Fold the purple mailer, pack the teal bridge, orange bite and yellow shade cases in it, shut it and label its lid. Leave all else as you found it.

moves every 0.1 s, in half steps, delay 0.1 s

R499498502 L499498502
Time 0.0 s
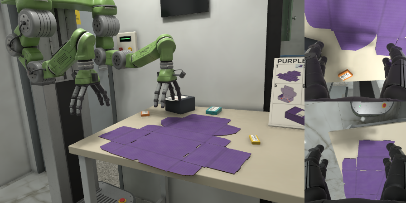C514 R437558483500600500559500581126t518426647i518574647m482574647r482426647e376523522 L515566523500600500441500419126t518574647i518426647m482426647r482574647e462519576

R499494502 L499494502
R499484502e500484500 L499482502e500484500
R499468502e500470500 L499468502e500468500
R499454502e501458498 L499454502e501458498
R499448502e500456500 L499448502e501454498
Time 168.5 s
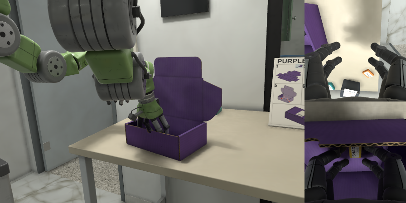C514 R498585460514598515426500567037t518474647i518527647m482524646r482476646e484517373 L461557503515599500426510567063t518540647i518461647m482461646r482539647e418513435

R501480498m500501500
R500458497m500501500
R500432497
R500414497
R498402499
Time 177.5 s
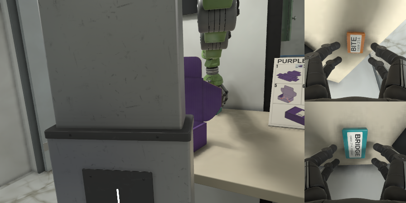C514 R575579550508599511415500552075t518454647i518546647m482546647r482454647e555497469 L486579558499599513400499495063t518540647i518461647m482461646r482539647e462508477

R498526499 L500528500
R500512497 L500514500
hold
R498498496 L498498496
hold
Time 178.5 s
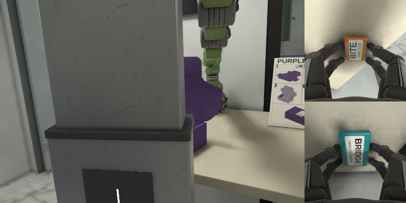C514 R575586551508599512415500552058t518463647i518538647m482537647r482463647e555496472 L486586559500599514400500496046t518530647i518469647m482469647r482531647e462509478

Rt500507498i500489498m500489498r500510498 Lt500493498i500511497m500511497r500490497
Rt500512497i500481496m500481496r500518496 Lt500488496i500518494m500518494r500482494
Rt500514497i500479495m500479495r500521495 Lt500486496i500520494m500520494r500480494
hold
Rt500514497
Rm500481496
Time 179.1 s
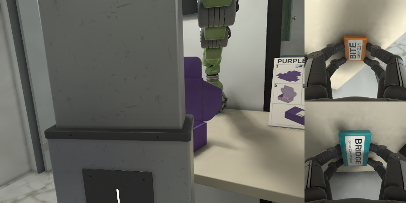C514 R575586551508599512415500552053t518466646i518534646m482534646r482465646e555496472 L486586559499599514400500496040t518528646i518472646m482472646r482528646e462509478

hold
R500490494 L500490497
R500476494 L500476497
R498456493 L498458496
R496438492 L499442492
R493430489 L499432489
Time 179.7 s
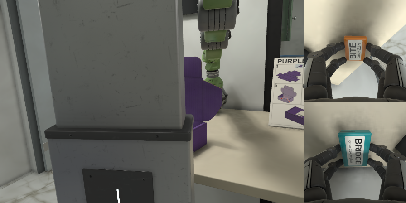C514 R575579550508599512415500552053t518466646i518534646m482534646r482465646e555497470 L486580559499599514400500496040t518528646i518472646m482472646r482528646e462509477

R493430489 L499430489
R500430482499498502500 L493430484498502499500
R507428467499492504500 L479430475498508499500
R516442443499486504500 L459442458498512499500
R526464420498484506500 L441464437498514496500e464528449
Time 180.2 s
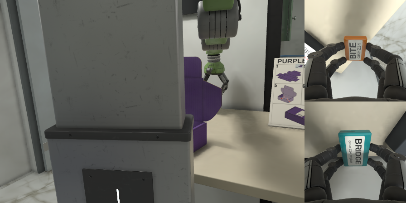C514 R575561545506599513413499549053t518466646i518534646m482534646r482465646e554498462 L483561554501599515400501500040t518528646i518472646m482472646r482528646e460507472

R530482405498482506500e513536432 L430484425498516496500
R531490401499480507500 L427492425498516496500
R531494404498482506500 L427496425498516496500
R533496405498486506500 L427498425497516497500
R525498427497492503500 L428498427497516497500
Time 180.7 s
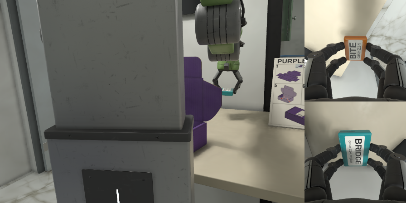C514 R583556520499599513406494534053t518466646i518534646m482534646r482465646e556506443 L465557535507599514401505514040t518528646i518472646m482472646r482528646e450515454

R512498463 L428496427497512497500
L444498442498508499500
R498500499 L472500471
L492500494497500500500
hold
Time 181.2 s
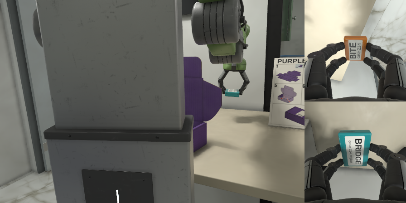C514 R585556513497599512406493532053t518466646i518534646m482534646r482465646e556507436 L452556521510599513403507522040t518528646i518472646m482472646r482528646e445517439

hold
B498502497
B491508487
B482516472
L494498492 B473524458
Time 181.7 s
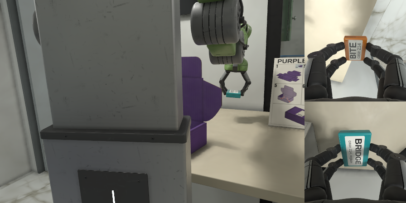C514 R587557509497599512406493535053t518466646i518534646m482534646r482465646e555507434 L454557521510599512403507524040t518528646i518472646m482472646r482528646e444517439

B466532446
B460538437
B456541431
B454543428
B455544428
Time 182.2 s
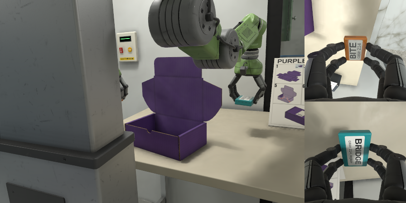C514 R585556468501599513417493555053t518466646i518534646m482534646r482465646e539507405 L458556510513599510411507545040t518528646i518472646m482472646r482528646e432517433

B457542431
B461537437
B466532446
B473525458
R503502500 B482517471
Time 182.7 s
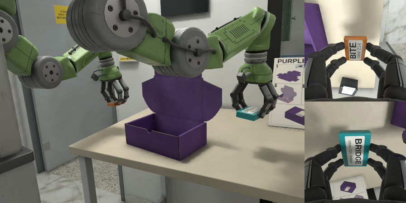C514 R574556429504599512432494573053t518466646i518534646m482534646r482465646e514507377 L460556499515599506424507565040t518528646i518472646m482472646r482528646e417517431

B491508486
hold
hold
hold
hold
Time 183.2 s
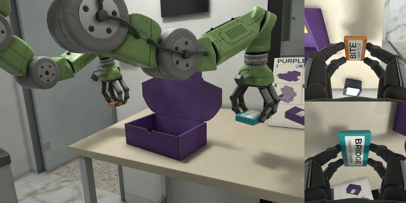C514 R572557423504599512435493575053t518466646i518534646m482534646r482465646e508507372 L461557498515599506427507568040t518528646i518472646m482472646r482528646e414517431

hold
hold
hold
hold
hold
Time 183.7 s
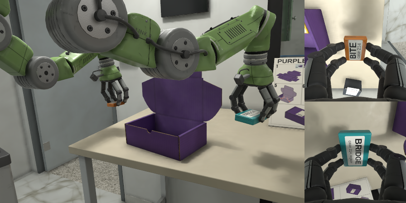C514 R572556423504599512434494575053t518466646i518534646m482534646r482465646e507507372 L461556497515599506427507568040t518528646i518472646m482472646r482528646e413517431

R474500484502490501500 L535502477502500501500
R446500468503482503500 L569502456502498501500
R434500460505480504500 L581502448503498503500
R440500465503480505500 L581502448503498503500
R463500479 L582504449503498503500
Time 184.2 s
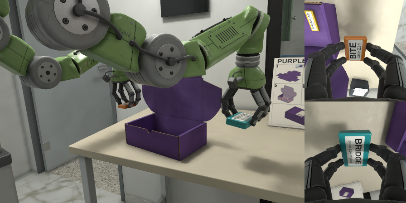C514 R561556417501599515426491567053t518466646i518534646m482534646r482465646e500510366 L475557489512599507426504567040t518528646i518472646m482472646r482528646e416517430

L584504453503498503500
R498502499 L584504453502498501500
L582504452502498501500
L581502450502498501500
L574500452
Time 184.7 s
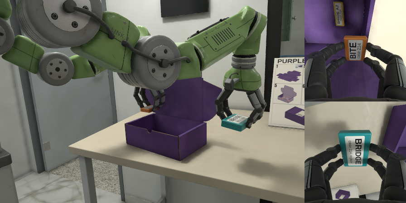C514 R559557416499599514424490564053t518466646i518534646m482534646r482465646e497510364 L498559476509599510424500565040t518528646i518472646m482472646r482528646e426515431

L544498469
L513500488
hold
hold
L496498502
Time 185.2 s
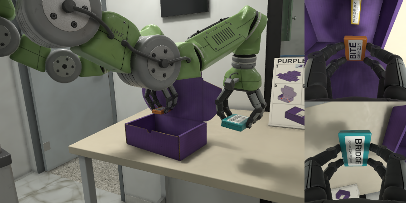C514 R558557415499599515424490564053t518466646i518534646m482534646r482465646e497510364 L507559471509599510424500565040t518528646i518472646m482472646r482528646e433513431

hold
R497498500 L497498500
L496498502
hold
hold
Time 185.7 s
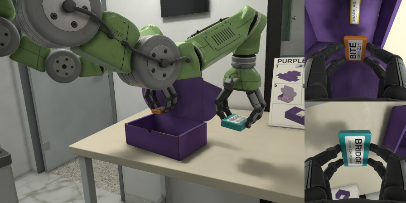C514 R558557416499599515424489564053t518466646i518534646m482534646r482465646e497510364 L506559471509599510424500565040t518528646i518472646m482472646r482528646e433513431

L498498499
hold
L500518500
L500556503
L500584503
L500592503
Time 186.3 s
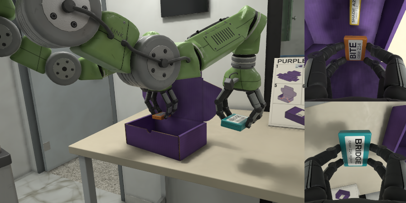C514 R558557416499599515424490564053t518466646i518534646m482534646r482465646e497510364 L507567471509599510424500565040t518528646i518472646m482472646r482528646e433515431

L500580503
L499558502
L498536499
L498522499
L498512499t500493498i500509498m500510498r500490498
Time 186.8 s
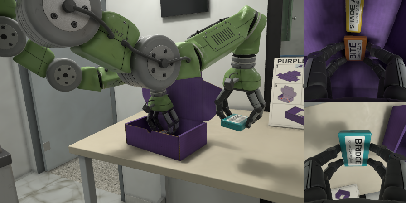C514 R558557416499599515424490564053t518466646i518534646m482534646r482465646e497510364 L507584472509599510424500565039t518528646i518472646m482472646r482528646e432519431

Lt500499500i500501500m500501500r500499500
Lt500501500i500499500m500499500r500501500
Lt500502500i500499500m500499500r500502500
Lt500502500i500498500m500498500r500502500
Lt500503500i500498500m500498500r500502500
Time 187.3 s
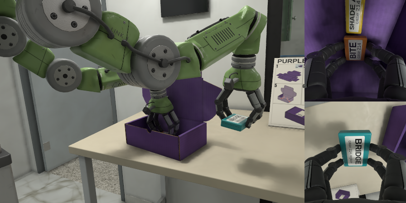C514 R558557416499599515424490564053t518466646i518534646m482534646r482465646e497510364 L507585472509599510424500565044t518530647i518470646m482470646r482530647e432520431

Lt500504500i500496500m500495500r500504500
Lm500496500
hold
Lt500501500
Lr500501500
hold
R478500513 L497488500
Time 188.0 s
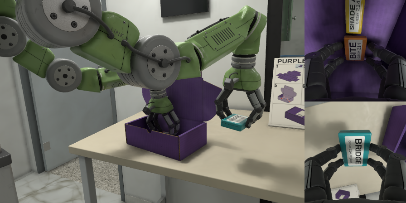C514 R558557416499599515424490564053t518466646i518534646m482534646r482465646e497510364 L507585472509599510424500565052t518534647i518466646m482466646r482534647e432520431

R442500538500500497500 L497470500
R418500554498500493500 L498446499
R411500559498500493500 L498420499e506486502
R411502559498500496500 L496406499e509484505
R413504560498500496500 L498402499
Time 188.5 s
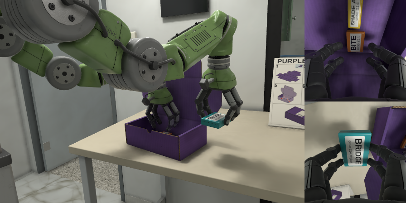C514 R544557426503599513424493564053t518466646i518534646m482534646r482465646e490511363 L507574472509599511424500565052t518534647i518466646m482466646r482534646e432518431

R413504560500502494500 L488416505503514500500t500494500i500505500m500505500r500495500
R413504560500502494500 L466440516505538497500t500489500i500511500m500511500r500489500
R413502560498500496500 L447456523507554495500t500497500i500504500m500504500r500496500
R413500560500500497500 L441460526508560496500t500493499i500511498m500511498r500488498
R430520546 L441460526509560495500t500497500i500502500m500502500r500497500
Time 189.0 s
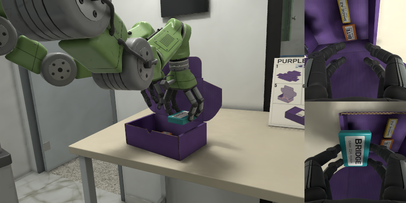C514 R521559442508599511424499565053t518466646i518534646m482534646r482465646e485510366 L501554475515598511442499581037t518526647i518473646m482473646r482527647e428515430

R468558520500500500500 L443462525508560494500t500497500i500503500m500503500r500497500
R493586502e498536499 L445462525508558494500t500493498i500509498m500509498r500491498e483500499
R503592497 L447460526509558495500t500499500i500501500m500501500r500499500
R504580495 L450460528509560495500t500494498i500508498m500508498r500492498
R503556497 L456458536509560495500t500503502i500496502m500496502r500504502
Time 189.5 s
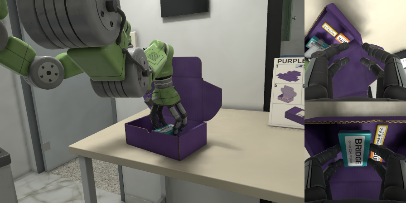C514 R511575449509599510425500566053t518466646i518534646m482534646r482465646e484516369 L486544482527596508494493600023t518520645i518481645m482481645r482519645e418517429

R501538496 L477462543509558495500t500502501
R501522498 L507468550508558494500
R501512498t500507498i500490498m500490498r500510498 L529484553508560494500
Rt500499500i500499500m500499500r500501500 L538506551509560495500r500501500
Ri500501500m500501500r500499500 L532514537509544495500
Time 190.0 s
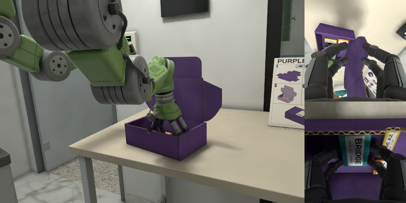C514 R512585449509599510424500565053t518466646i518534646m482534646r482465646e484518368 L483535495535594498548484586029t518523647i518477647m482477647r482522647e422513441

Rt500499500i500502500m500502500r500499500 L516506516505520497500
R498488496t500498500i500502500m500502500r500498500
R498470496t500497500i500502500m500502500r500497500
R498444499t500495500i500504500m500505500r500495500
R498422499m500504500r500496500
